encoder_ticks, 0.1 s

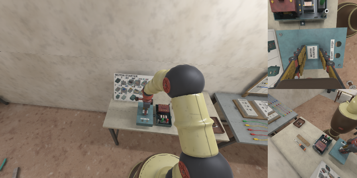R joints -6 10 39 98 0 33 107, 526 55 144, 0 -1 -100, -99 17 0, 39. Torso joints 262. Base. Camera 58 188 971, 66 -4 -75, -6 -100 0
1976,2163,2489,3166,2043,2421,3260,39,262,0,0,2048

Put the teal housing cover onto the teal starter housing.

2015,2115,2453,3178,2052,2494,3214,26,262,0,0,2048
